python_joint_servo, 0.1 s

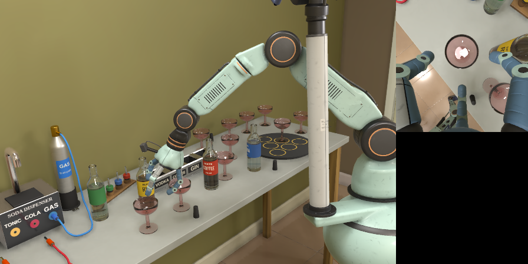R joints -70 38 90 0 23 103, 180 634 154, 3 44 -90, 83 -52 -22, 91, tips 0 -60 147, 51 30 146, -36 21 147. Torso joints 276. Base. Camera -996 697 776, 92 -16 -35, -19 -98 -6
arm.servo_j([-1.228, 0.668, 1.577, 0.001, 0.409, 1.803])
arm.gripper.move(0.091)
arm.move_thumb(0.000, -0.060, 0.147)
arm.move_index(0.051, 0.030, 0.146)
arm.move_middle(-0.036, 0.021, 0.147)
torso.move(0.276)
base.move(0.000, 0.000, 0.000)

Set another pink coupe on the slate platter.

arm.servo_j([-1.228, 0.684, 1.567, 0.001, 0.404, 1.804])
arm.move_thumb(0.000, -0.061, 0.146)
arm.move_middle(-0.036, 0.021, 0.146)
